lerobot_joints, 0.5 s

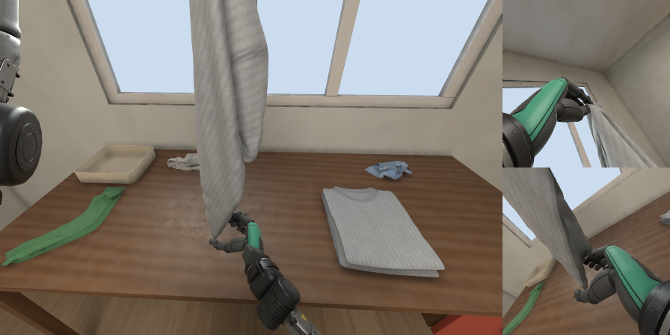R joints 3 15 -46 112 -34 -31 119, 444 97 966, 41 86 -31, 91 -40 9, 60, tips 15 10 124, 21 84 126, 4 85 125, -12 85 122, -28 87 109. L joints 96 23 -23 63 117 -57 -32, 528 77 1603, 26 -92 -30, -8 29 -95, 0, tips 14 -48 123, 23 -56 127, 3 -45 124, -13 -47 122, -28 -49 109. Torso joints 330. Base. Head 3 33. Camera 111 5 1403, 81 4 -58, 5 -100 0
{"right_j1.pos": 3.4, "right_j2.pos": 14.9, "right_j3.pos": -45.7, "right_j4.pos": 112.2, "right_j5.pos": -33.7, "right_j6.pos": -31.4, "right_j7.pos": 119.4, "right_grip.pos": 62, "right_thumb_x.pos": 14.8, "right_thumb_y.pos": 9.6, "right_thumb_z.pos": 124.5, "right_index_x.pos": 20.8, "right_index_y.pos": 84.4, "right_index_z.pos": 125.6, "right_middle_x.pos": 3.7, "right_middle_y.pos": 84.6, "right_middle_z.pos": 125.4, "right_ring_x.pos": -12.4, "right_ring_y.pos": 85.3, "right_ring_z.pos": 121.7, "right_little_x.pos": -27.6, "right_little_y.pos": 87.2, "right_little_z.pos": 109.1, "left_j1.pos": 96.0, "left_j2.pos": 22.5, "left_j3.pos": -22.7, "left_j4.pos": 63.2, "left_j5.pos": 116.9, "left_j6.pos": -57.2, "left_j7.pos": -31.8, "left_grip.pos": 0, "left_thumb_x.pos": 13.7, "left_thumb_y.pos": -47.5, "left_thumb_z.pos": 123.1, "left_index_x.pos": 22.7, "left_index_y.pos": -56.2, "left_index_z.pos": 126.8, "left_middle_x.pos": 3.5, "left_middle_y.pos": -45.0, "left_middle_z.pos": 124.1, "left_ring_x.pos": -12.7, "left_ring_y.pos": -46.9, "left_ring_z.pos": 121.6, "left_little_x.pos": -27.7, "left_little_y.pos": -49.1, "left_little_z.pos": 109.1, "t1.pos": 329.7, "forward.pos": 0.0, "left.pos": 0.0, "turn_left.pos": 0.0, "pan.pos": 2.9, "tilt.pos": 32.9}

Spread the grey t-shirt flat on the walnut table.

{"right_j1.pos": 4.3, "right_j2.pos": 13.4, "right_j3.pos": -45.9, "right_j4.pos": 110.5, "right_j5.pos": -34.0, "right_j6.pos": -31.4, "right_j7.pos": 119.1, "right_grip.pos": 63, "right_thumb_x.pos": 15.0, "right_thumb_y.pos": 9.4, "right_thumb_z.pos": 124.5, "right_index_x.pos": 20.9, "right_index_y.pos": 84.6, "right_index_z.pos": 125.6, "right_middle_x.pos": 3.7, "right_middle_y.pos": 84.9, "right_middle_z.pos": 125.3, "right_ring_x.pos": -12.5, "right_ring_y.pos": 85.1, "right_ring_z.pos": 121.7, "right_little_x.pos": -27.7, "right_little_y.pos": 87.2, "right_little_z.pos": 108.9, "left_j1.pos": 96.0, "left_j2.pos": 22.6, "left_j3.pos": -22.7, "left_j4.pos": 63.3, "left_j5.pos": 116.9, "left_j6.pos": -57.2, "left_j7.pos": -31.7, "left_grip.pos": 0, "left_thumb_x.pos": 21.0, "left_thumb_y.pos": -84.7, "left_thumb_z.pos": 98.9, "left_index_x.pos": 18.7, "left_index_y.pos": -29.1, "left_index_z.pos": 113.4, "left_middle_x.pos": 5.5, "left_middle_y.pos": -35.3, "left_middle_z.pos": 118.3, "left_ring_x.pos": -12.6, "left_ring_y.pos": -47.4, "left_ring_z.pos": 121.9, "left_little_x.pos": -27.7, "left_little_y.pos": -49.9, "left_little_z.pos": 109.1, "t1.pos": 329.8, "forward.pos": 0.0, "left.pos": 0.1, "turn_left.pos": 0.0, "pan.pos": 2.9, "tilt.pos": 32.8}
